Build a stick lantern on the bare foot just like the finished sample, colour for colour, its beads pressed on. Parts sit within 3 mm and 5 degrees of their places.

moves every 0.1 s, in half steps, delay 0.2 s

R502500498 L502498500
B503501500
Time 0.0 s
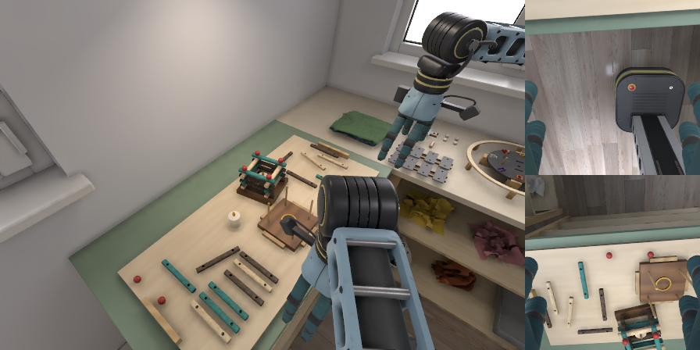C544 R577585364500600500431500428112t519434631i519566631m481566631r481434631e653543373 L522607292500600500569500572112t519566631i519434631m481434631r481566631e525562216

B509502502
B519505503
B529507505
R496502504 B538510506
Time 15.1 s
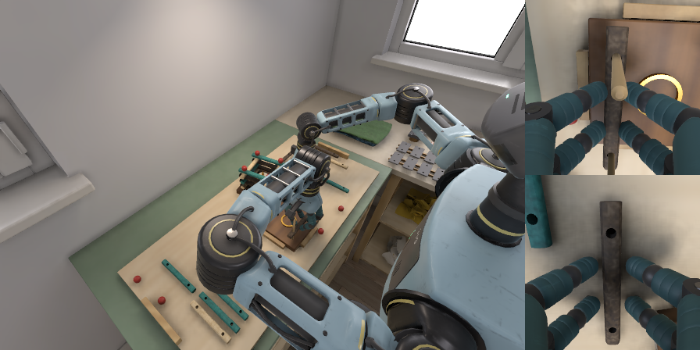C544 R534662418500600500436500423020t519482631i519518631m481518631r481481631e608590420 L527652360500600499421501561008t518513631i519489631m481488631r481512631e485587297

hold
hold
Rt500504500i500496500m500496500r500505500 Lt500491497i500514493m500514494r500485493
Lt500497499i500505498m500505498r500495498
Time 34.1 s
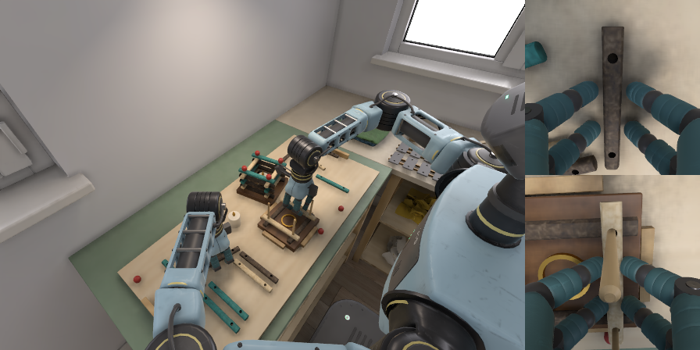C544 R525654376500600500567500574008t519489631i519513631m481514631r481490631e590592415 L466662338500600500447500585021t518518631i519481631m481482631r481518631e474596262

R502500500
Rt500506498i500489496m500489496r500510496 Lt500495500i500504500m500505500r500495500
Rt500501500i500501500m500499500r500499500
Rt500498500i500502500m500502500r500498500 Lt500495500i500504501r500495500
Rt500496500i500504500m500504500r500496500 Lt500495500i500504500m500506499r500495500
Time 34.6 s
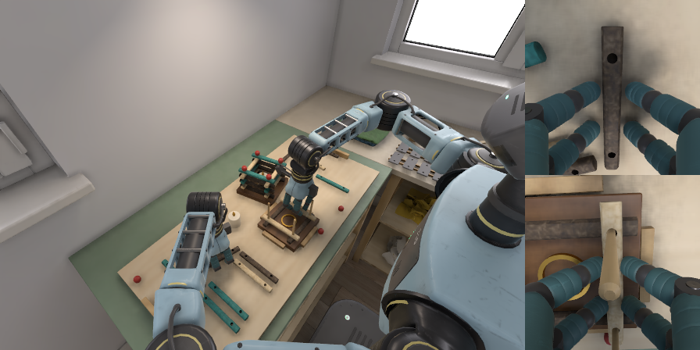C544 R525654376500600500567500574009t519488631i519513631m481514631r481489631e591592415 L466662338500600500447500585018t518517631i519483631m481482631r481517631e474596262

Rt500495500i500505500m500505500r500494500 Lt500499500i500499500m500506499r500495500
Rt500495500i500503500 Lm500503500r500495500
Rt500497500m500501500 Lt500495498i500509497m500507497r500493497
Rt500499500 L502502498t500490496i500516494m500515494r500487494
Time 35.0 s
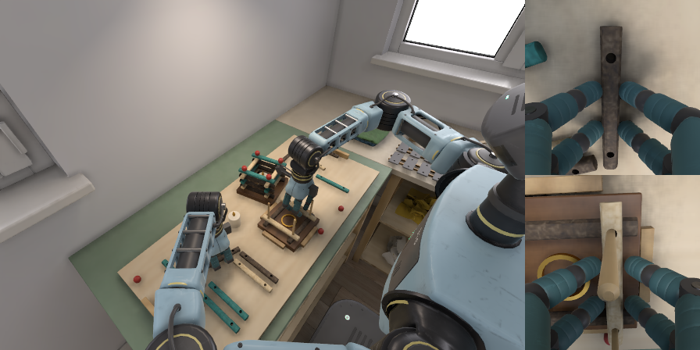C544 R525655376500600500567500574019t519483631i519518631m481519632r481484631e591592415 L466662338500600500447500585012t518513631i519484631m481485632r481512632e474596262

Lt500487494i500521491m500521490r500481490
hold
R502490498 L502496498
R500474498 L502486498
R500442502e502472498 L504474500
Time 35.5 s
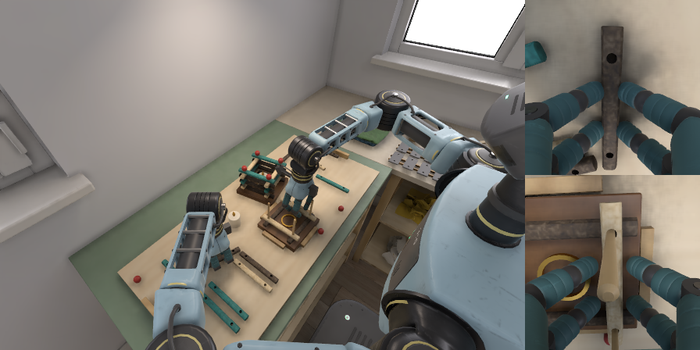C544 R525654376500600500567500574021t519481631i519519631m481519632r481482631e591592415 L466662338500600500447500585008t518511630i519486631m481486631r481511631e474596262

R500400508e504456496 L510464503
R500372526e514442497 L527458510500498500500
R499360552 L551454519500494500500
R497378588500508500500 L576450529500490500500e502476528
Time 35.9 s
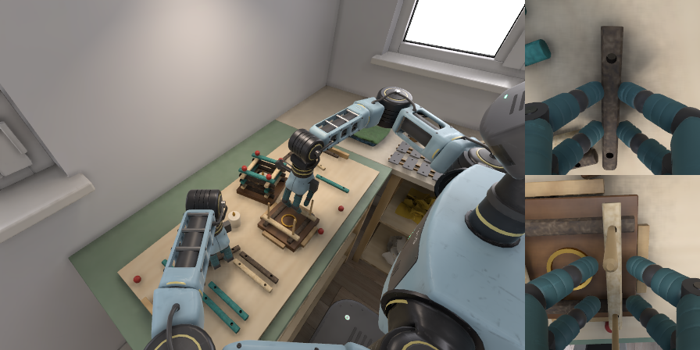C544 R525647377500600501567500574021t519481631i519519631m481519632r481482631e591589415 L467659338500600500447500585008t518511630i519486631m481486631r481511631e474595262

R495412624500520500500 L596448538500486500500e504472540
R493458650500548500500 L608446542500482500500e507468553
R492500666500582500500 L614444545500478500500
R492530670500612500500 L618444545500476500500
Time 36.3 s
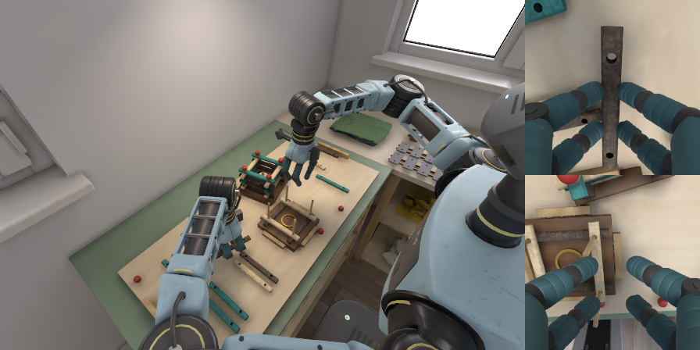C544 R524628388500600500569500572021t519481631i519519631m481519632r481482631e595581415 L476652341500600500443500582008t518511630i519486631m481486631r481511631e474592265

R492544670500632500500 L618442545500476498500
R492552668502642500500 L618442543500476498500
R492560666502646498500 L618442543500478498500
R493574654504636498500 L612446541500480498500
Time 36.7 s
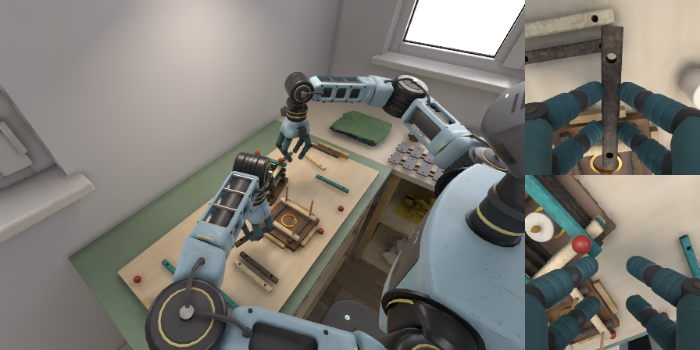C544 R522629414500600499596500529021t519481631i519519631m481519632r481482631e598583416 L494643349499600500434499575008t518511630i519486631m481486631r481510631e476587274

R494592636504618498500 L600452538500484498500
R496598602504586500500 L580460531500488498500
R498588564504552500500 L559470522500492498500
R500564532 L537480512
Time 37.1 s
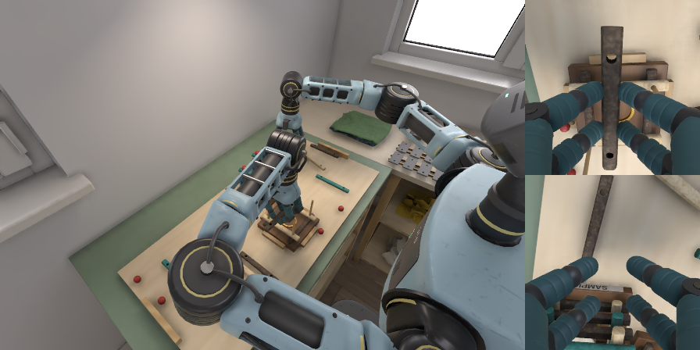C544 R520640439501600498590499457021t519481631i519519631m481519632r481482631e593588415 L512634356500600500425500567008t518511630i519486631m481486631r481510631e480582286

L520490503500498500500
R500516502
hold
hold
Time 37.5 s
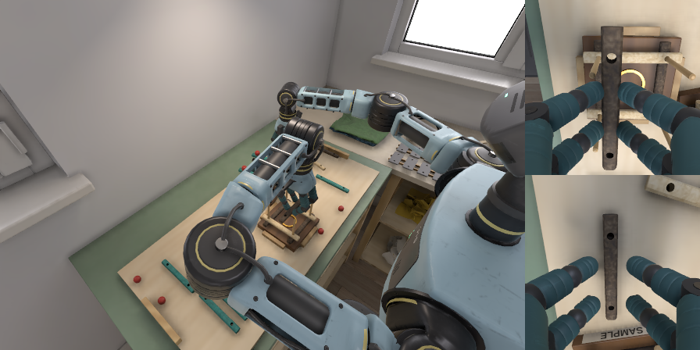C544 R520651447500600499578499438021t519481631i519519631m481519632r481482631e589593414 L520631359500600500423500564008t518511630i519486631m481486631r481510631e483579292

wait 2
R502498496
hold
L500500496
hold
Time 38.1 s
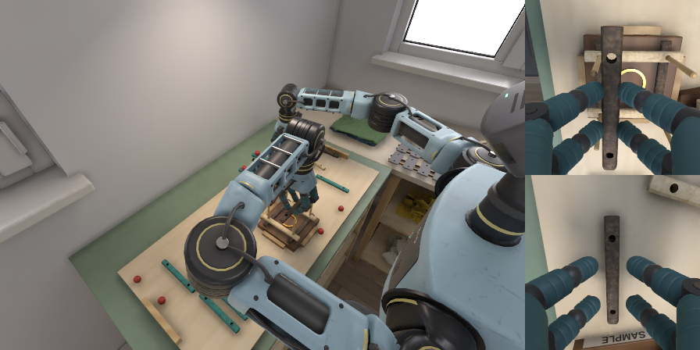C544 R520652447500600500578500438021t519481631i519519631m481519632r481482631e589593414 L520630359500600500423500564008t518511630i519486631m481486631r481510631e484579292

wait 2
R498506494 L512502501
R493514490 L524504503
R489526483 L536508506
R487534481 L538514506
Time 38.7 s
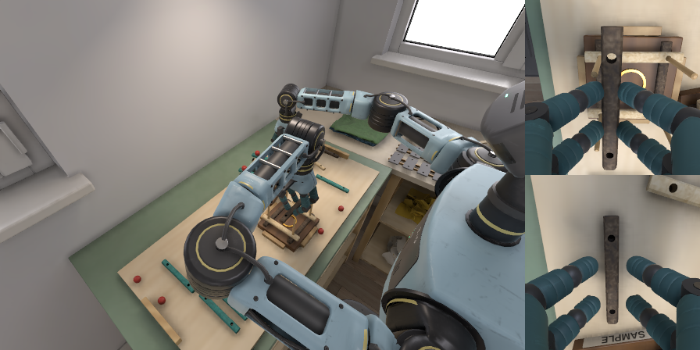C544 R520652447500600500578500438021t519481631i519519631m481519632r481482631e589593414 L520631359500600500423500564008t518511630i519486631m481486631r481510631e484579292

R489536483 L528518504
R495536490 L516524501
R498532494 L506536500
R500526496 L502550498
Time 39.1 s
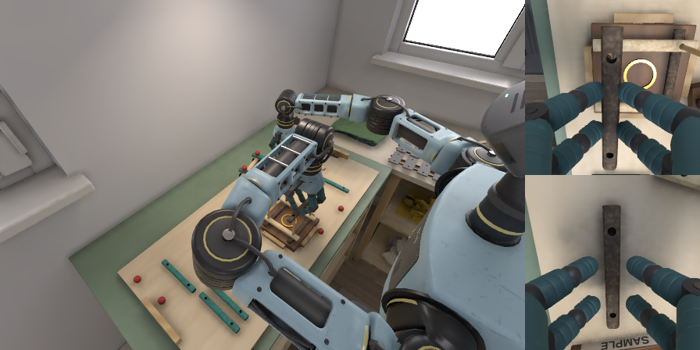C544 R518657445500600500578500438021t519481631i519519631m481519632r481482631e588596414 L525633360500600500423500564008t518511630i519486631m481486631r481510631e485580295

R500516496 L500568498
L500580498
L500578498
Rm500499500 L500564498
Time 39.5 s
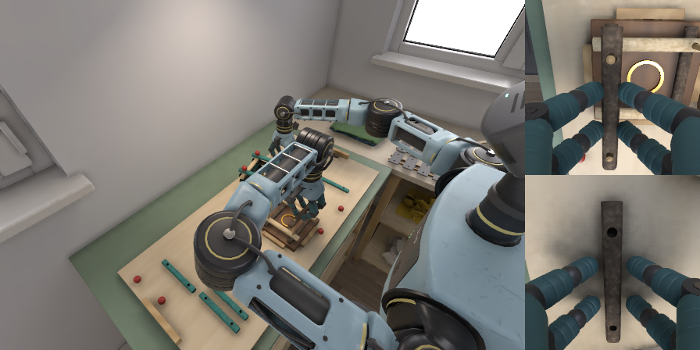C544 R518662445500600500578500438021t519481631i519519631m481519632r481482631e587598414 L526640361500600500423500564008t518511630i519486631m481486631r481510631e485583296

Rm500499499 L500540498
hold
hold
hold
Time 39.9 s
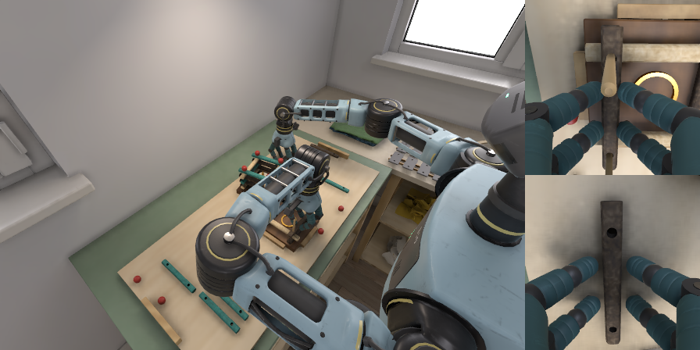C544 R518662444500600500578500438021t519481631i519519631m481519631r481482631e587598413 L526651361500600500423500564008t518511630i519486631m481486631r481510631e485588297

Lt500489495i500520490
hold
Rt500505500i500494500m500496501r500505500 Lt500494498i500511496m500510496r500491496
Lt500499500i500500501m500499500r500499500
Rt500506500m500496500r500505500 Lt500502500i500498500m500498500r500502500
Rt500506500i500493499m500494500r500505500 Lt500504500i500496500m500496500r500504500
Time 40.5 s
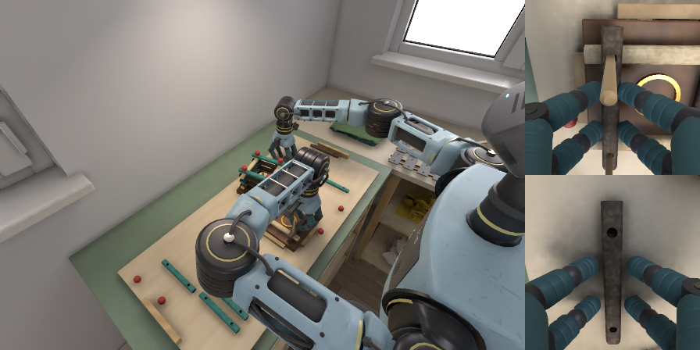C544 R518662444500600500578500438020t519482631i519518632m481517631r481482631e587598413 L526651360500600500423500564009t518511630i519486631m481486631r481511631e484588297

R500502500t500506500i500492499m500494500r500505500 Lt500508500i500493500m500493500r500509500
Rt500501500m500499500r500501500 Lt500508500i500493500r500509500
Rt500504498i500492497m500493497r500506497 Lt500505500i500497500m500498500r500506500
Rt500508495i500485493m500486493r500514493
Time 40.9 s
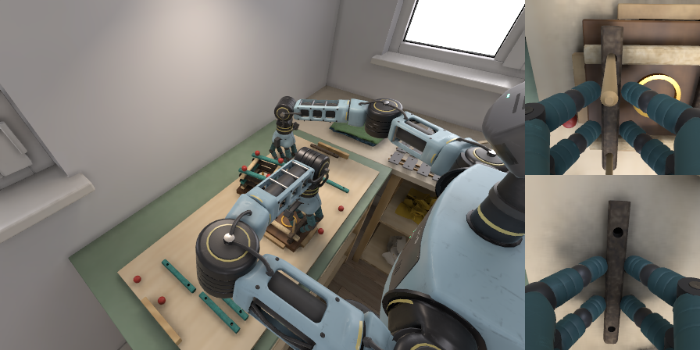C544 R518662444501600500578499438011t519489632i519517632m481514632r481487632e587598413 L526651360500600500423500564018t518516631i519482631m481481631r481515631e484588297

Rt500513494i500478490m500479490r500520490 L502500498500498500500m500501500
Ri500478489r500520490
R500494498i500478490m500479490 L502492498
R500480498r500519491 L500478498
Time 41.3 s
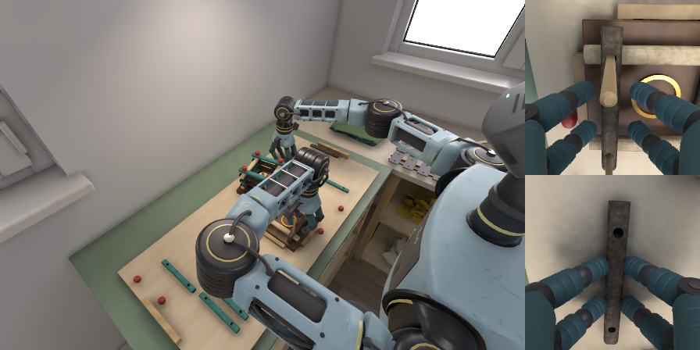C544 R518662445501600500578499437009t519490630i519515632m481513631r481488631e587598413 L526652360500600500423500564026t518521631i519479631m481479631r481521631e484588297

R500452496i500479491 L496450500
R500416492 L492416500e503458490
R501384486 L478392501
R500362474 L456382505
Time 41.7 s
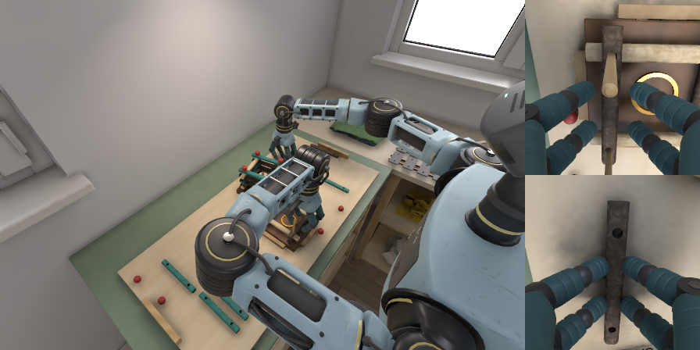C544 R517660445500600500578500438008t519490631i519515631m481513631r481488631e587597414 L526649361500600500423500563026t518521631i519479631m481479631r481521631e485587297

R497356454 L423400509500514500500
R492362429e505436490 L393432516500536500500
R488384401500502500500e507440490 L379468517500566500500
R485416375e502454492 L379498517500596500500
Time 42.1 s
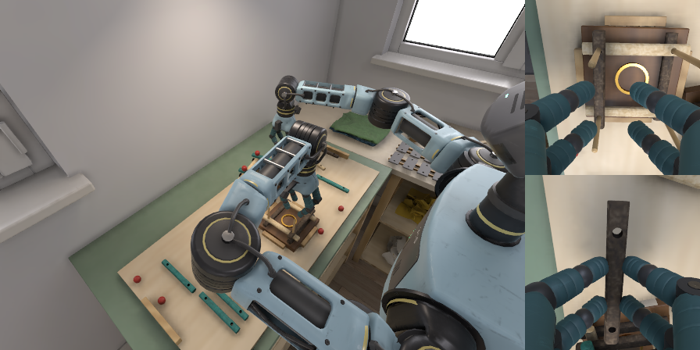C544 R517643443500600500578500438008t519490631i519515631m481513631r481488631e589589414 L522634361500600500423500563026t518521631i519479631m481479631r481521631e485579294

R483454355 L389516515500616502500
R481486345 L399524514502630502500
R481510341 L405528514502634502500
R482522339 L405530512502636502500
